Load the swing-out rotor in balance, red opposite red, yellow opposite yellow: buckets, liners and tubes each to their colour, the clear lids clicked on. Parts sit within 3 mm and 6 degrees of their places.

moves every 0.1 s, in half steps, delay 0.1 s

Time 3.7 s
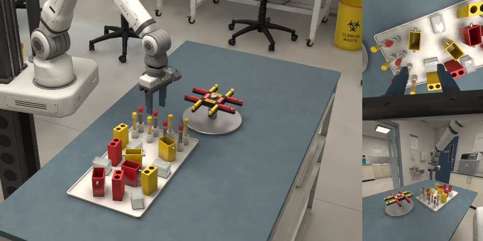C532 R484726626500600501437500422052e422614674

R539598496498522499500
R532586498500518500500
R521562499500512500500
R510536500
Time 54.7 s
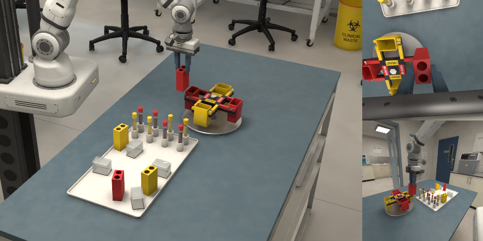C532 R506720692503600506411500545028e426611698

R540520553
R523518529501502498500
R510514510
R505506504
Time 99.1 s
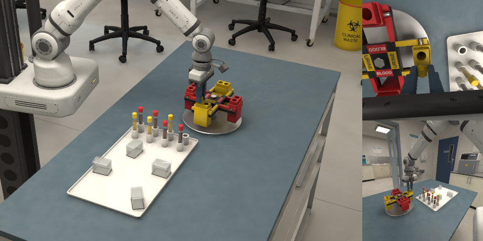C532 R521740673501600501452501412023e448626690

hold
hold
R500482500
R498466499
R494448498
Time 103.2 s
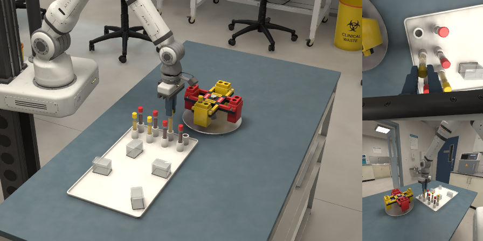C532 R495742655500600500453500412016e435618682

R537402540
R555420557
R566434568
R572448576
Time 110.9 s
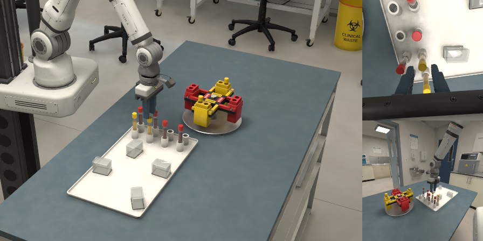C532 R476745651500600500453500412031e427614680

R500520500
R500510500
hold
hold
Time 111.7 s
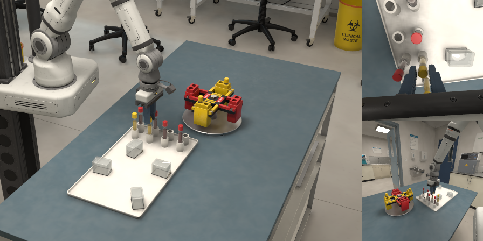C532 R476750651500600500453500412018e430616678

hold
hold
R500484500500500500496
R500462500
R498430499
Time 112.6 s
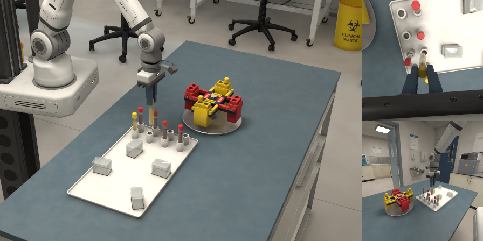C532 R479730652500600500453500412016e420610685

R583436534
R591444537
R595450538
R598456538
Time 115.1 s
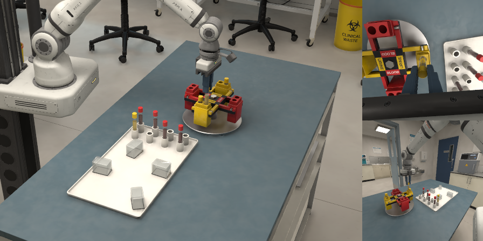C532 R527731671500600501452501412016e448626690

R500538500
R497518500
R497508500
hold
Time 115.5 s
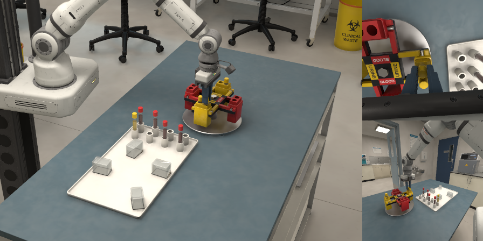C532 R527740671500600501452501412016e452630689

R500500500
hold
hold
R500500500500500500511
hold
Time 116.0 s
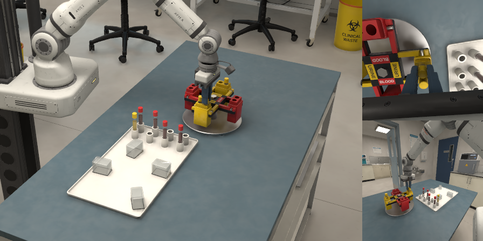C532 R526740671500600501452501412016e452630689

hold
hold
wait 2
R500484500
R499466502
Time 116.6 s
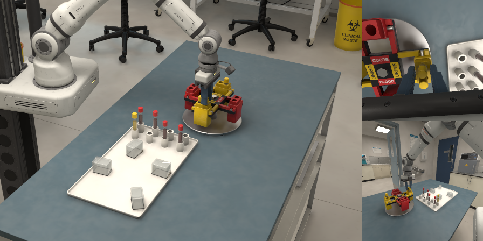C532 R526740671500600501452501412027e452630689

R493446499
R481438495500500500504
R450450488
R418472483
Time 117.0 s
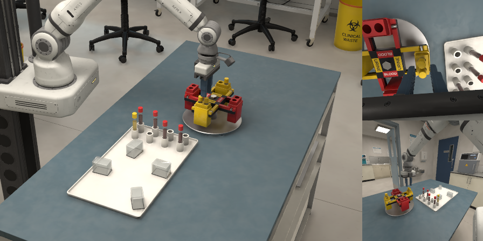C532 R525731670501600501452501412027e447625690

R398492480
R394504476
R394512476
R395516477
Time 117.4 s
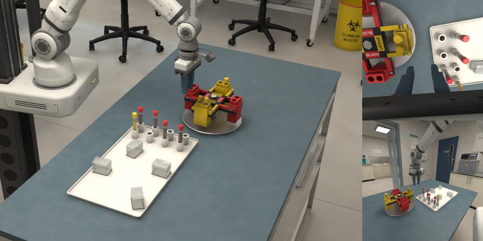C532 R509728667501600501452501412031e434616689

R397520479
R397524479499498502500
R398528477
R399532478
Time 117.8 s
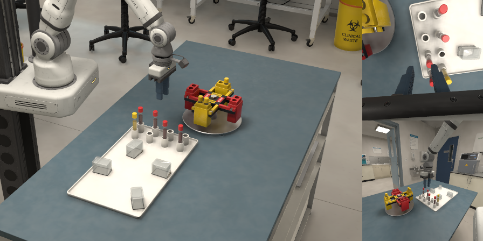C532 R484732662501600501453501412031e422610688

R411534480
R428532484
R453528491
R475520496
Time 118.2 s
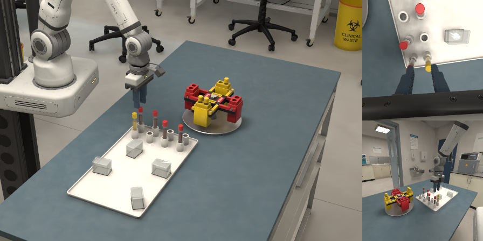C532 R468738658501600500453501412031e416608686

R490512497
R496506499
hold
hold
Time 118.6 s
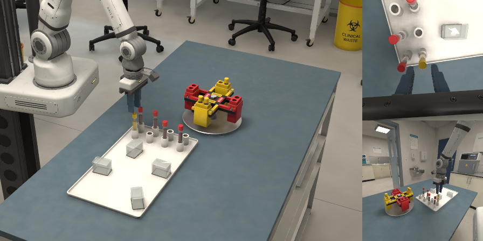C532 R463742657500600500453500412031e416608685

hold
R501508498
R500516500499500502500
R500528500
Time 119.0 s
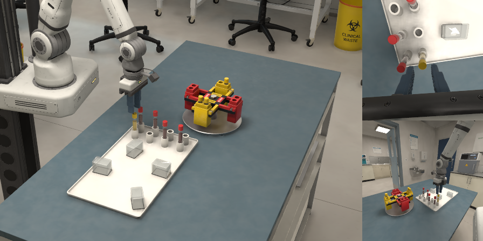C532 R462743657500600500453500412031e417609685

R502534501
R500530500
R500520500
hold
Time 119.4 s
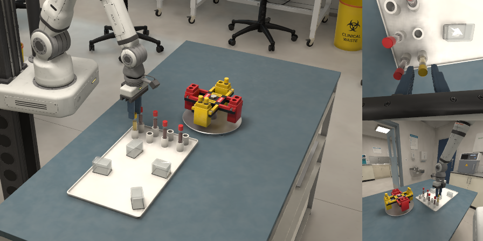C532 R463750657499600500453499412031e422611682

hold
R500500500
R500500500500500500482
hold
hold
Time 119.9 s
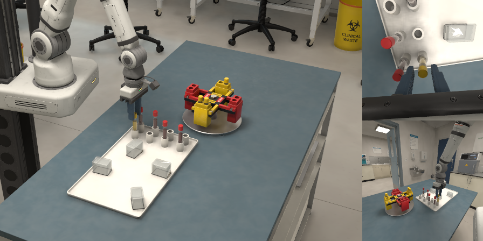C532 R463750657500600500453499412028e423612682

hold
hold
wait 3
R500484500
R500462500
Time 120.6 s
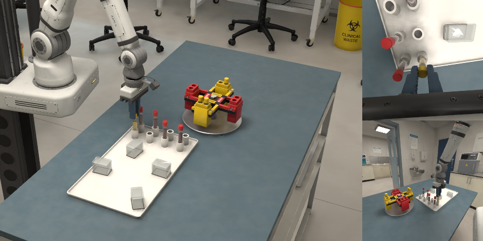C532 R463750657500600500453499412016e423612682

R500430500
R500406503
R509394508
R525398517
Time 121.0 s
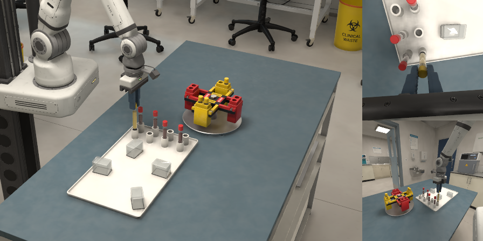C532 R463737657500600499453499412016e413607687

R552420534
R574442552
R588460563
R592470564
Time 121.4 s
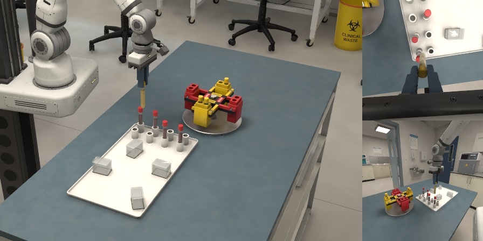C532 R472720664499600499453499412016e407604695

R594478565
R594482565
R594486568
R594490568
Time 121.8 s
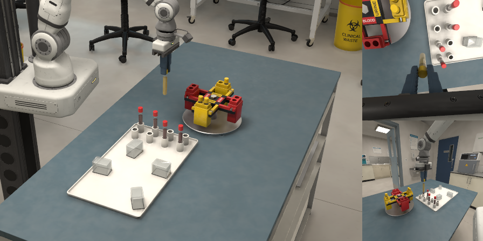C532 R491714677499600499453499412016e416606697

R593494567
R594496565
R594498565501500498500
R594500568
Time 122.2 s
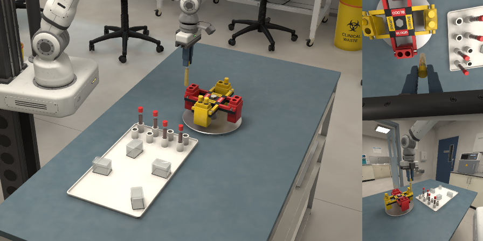C532 R511713691499600499453499412016e429612700

R594504568
R593508567
R585514560
R574518552
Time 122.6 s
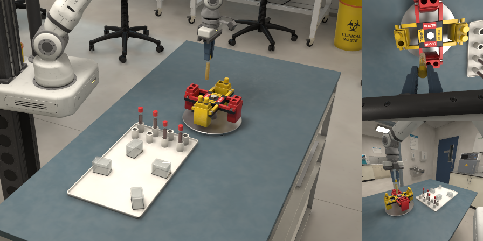C532 R530713705499600500453499412016e444621705

R549520534
R526518518
R509512508
R503504503
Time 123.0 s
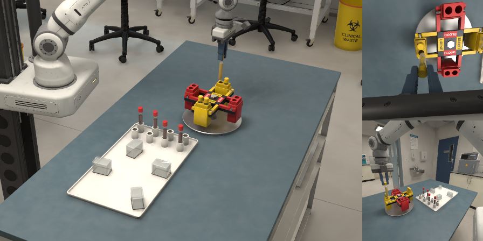C532 R542717713499600500453500412016e454630709

R500502500
hold
hold
hold
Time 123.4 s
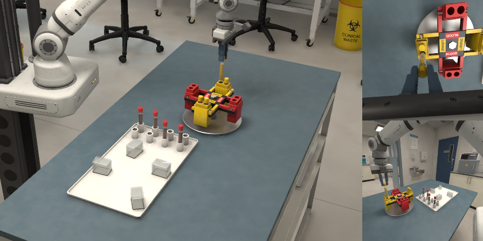C532 R542718713500600500453500412016e454630709

R500506500
R500512500
R500518500
R500522500
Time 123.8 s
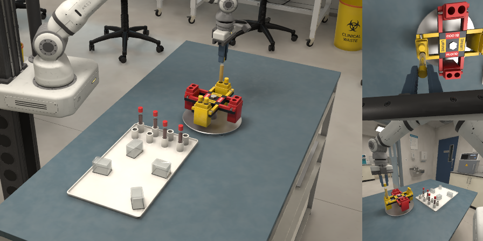C532 R542720713500600500453500412016e455631709

R500538500
R500556500
R500570500
R497572500
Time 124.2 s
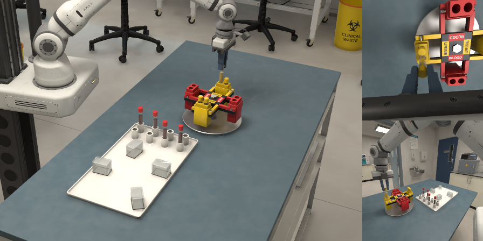C532 R542727713500600500453500412016e457633709

R497558500
R500538500
R500518500
R500508500
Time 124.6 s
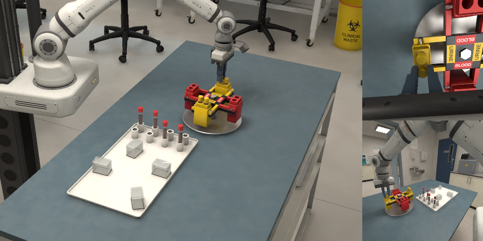C532 R542740713500600500453500412016e460637709

hold
hold
R500500500500500500511
hold
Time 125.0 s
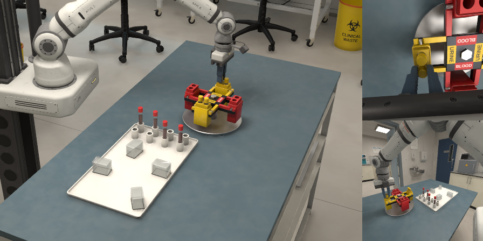C532 R542740713500600500453500412016e461638709

hold
hold
hold
hold
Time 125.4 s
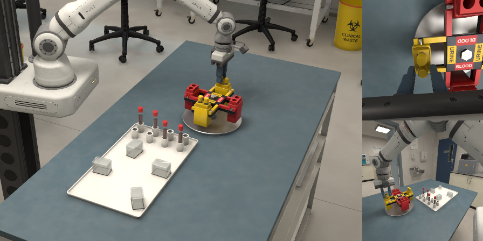C532 R542740713500600500453500412027e461638709

hold
hold
hold
R500482500
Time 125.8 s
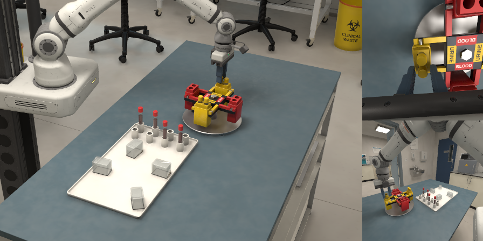C532 R542740713500600500453500412027e461638709

R498462499
R491442492500496500500
R478438482500488500506
R459454465500476500500
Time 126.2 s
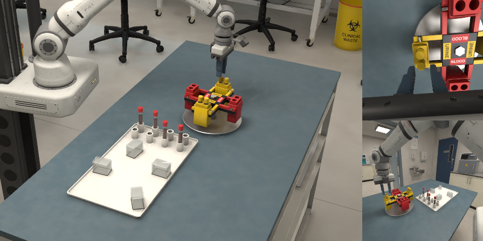C532 R541732712500600500455500411027e458635709

R440476450500466500500
R429492441500462500500
R428500440500460500500
R429504441500460500500
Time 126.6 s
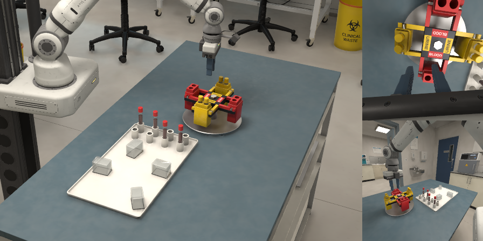C532 R531727703500600500474500403033e449625705

R431508439499460502500
R431510439499460502500
R429512441499460502500
R429514441500460500500
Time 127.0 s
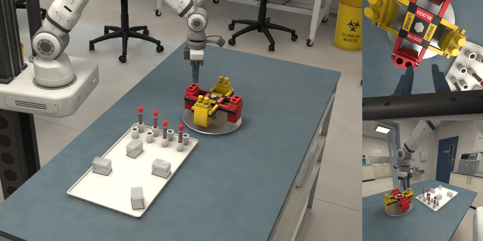C532 R516729691500600500503500400033e440618699

R429516441500460500500
R431516439499460502500
R431518439499460502500
R432522441500460500500
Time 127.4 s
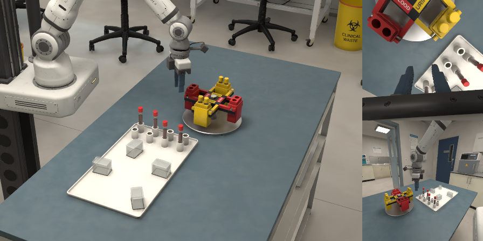C532 R502732679500600500531500405033e432614694

R431524442500460500500
R433528443499462502500
R439530448499466502500
R456526462500474500500
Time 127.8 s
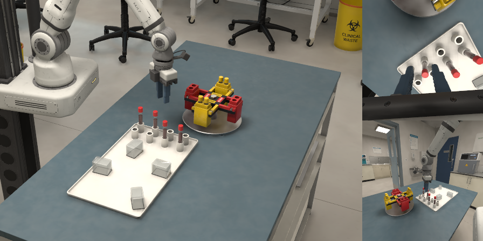C532 R486738665500600500559500419033e427612689

R473520479500484500500
R489512491
R497508497
hold
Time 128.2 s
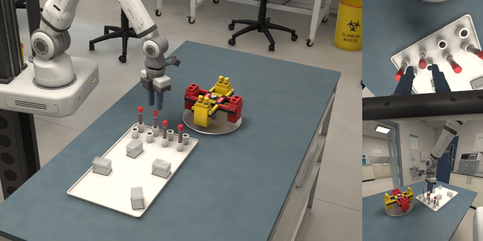C532 R481742661500600500567500426033e426613686

hold
hold
R500506500
R499516502
R499528502
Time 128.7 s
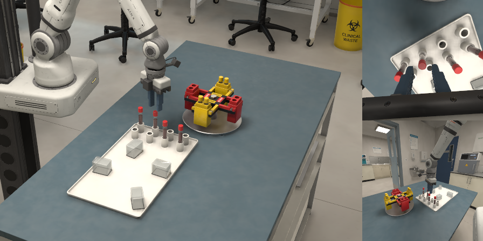C532 R481743661500600500567500425033e427613685

R500534500
R500530500
R500520500498500499500
R500510500
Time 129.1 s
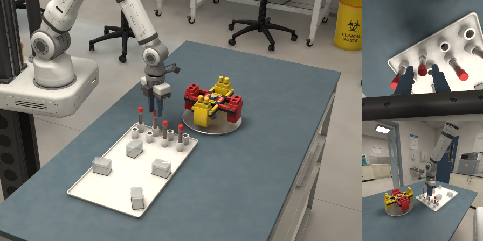C532 R481749661500600500567500425033e431615684

hold
hold
R500498500500500500480
hold
hold
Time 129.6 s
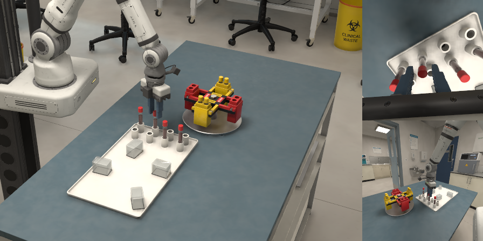C532 R481750661500600500567499425033e432616683

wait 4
R500500500500500500497
R500500500500500500497
R500500500500500500497
R500500500500500500497
R500500500500500500497
R500500500500500500497
R500500500500500500497
R500500500500500500497
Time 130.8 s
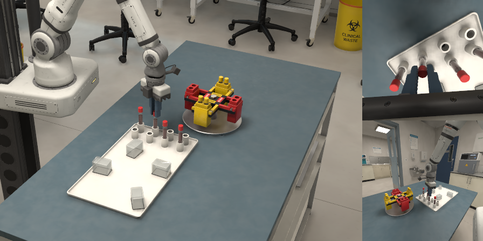C532 R481750661500600500567499425016e432616683

R500500500500500500497
R500498500500500500497
R500486500500500500497
R500466500500500500497
R499436502500498500497
R503416505500498500497
